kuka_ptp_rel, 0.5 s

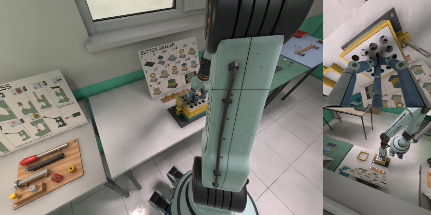R joints 62 9 120 22 43 -82, 207 -347 121, 12 -2 -99, 99 10 12, 6, tips 0 -8 145, 11 7 146, -10 7 146. Torso joints 186. Base. Camera 26 151 631, 41 -50 -77, -77 -63 0

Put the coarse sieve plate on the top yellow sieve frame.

PTP_REL {A1 0.03, A2 -0.44, A3 0.89, A4 0.72, A5 -1.14, A6 -0.75}
GRIP(7.9)
SET_thumb({thumb_x 0.0, thumb_y -27.2, thumb_z 18.1})
SET_index({index_x 38.0, index_y 19.4, index_z 32.1})
SET_middle({middle_x -38.0, middle_y 20.2, middle_z 33.1})
